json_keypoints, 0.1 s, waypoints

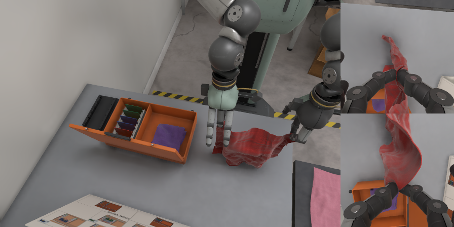R 638 -83 299, 11 7 -99, 99 4 11, 0, tips 0 -7 146, 23 77 145, 0 8 148, -23 89 140. L 636 120 298, 6 -7 -100, 100 0 6, 0, tips 0 8 145, 23 -78 145, 0 -7 147, -23 -78 145. Base. Camera 1020 -73 896, -51 -23 -83, -29 95 -9
{"right": {"points": [625.1, -91.6, 418.0, 628.0, -83.3, 297.9, 647.9, -82.6, 300.1], "thumb": [0.0, -6.8, 146.2], "index": [23.0, 77.3, 145.1], "middle": [0.0, 8.0, 148.1], "ring": [-23.0, 89.2, 139.9]}, "left": {"points": [628.6, 128.0, 417.4, 646.0, 119.9, 298.5, 626.0, 119.8, 297.2], "thumb": [0.0, 8.1, 145.0], "index": [23.0, -77.8, 144.8], "middle": [0.0, -6.6, 146.8], "ring": [-23.0, -77.6, 144.9]}, "base": [0.0, 0.0, 0.000]}

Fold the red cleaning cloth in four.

{"right": {"points": [625.1, -91.6, 418.3, 628.0, -83.3, 298.2, 647.9, -82.6, 300.4], "thumb": [0.0, 7.0, 139.9], "index": [23.0, 78.4, 144.9], "middle": [0.0, -12.6, 138.4], "ring": [-23.0, 89.1, 140.2]}, "left": {"points": [627.2, 128.8, 417.4, 645.1, 120.4, 298.6, 625.0, 120.2, 297.3], "thumb": [0.0, -2.6, 140.2], "index": [23.0, -77.9, 144.8], "middle": [0.0, 11.2, 138.0], "ring": [-23.0, -77.9, 144.8]}, "base": [0.1, 0.1, 0.000]}
